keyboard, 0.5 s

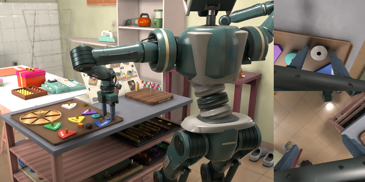R 474 281 1573, 0 100 0, -97 0 -26, 110. L -144 511 1310, 0 100 -1, 65 -1 -76, 57. Base. Camera 530, 0 28 96, 100 1 0

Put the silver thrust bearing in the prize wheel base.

L> x27
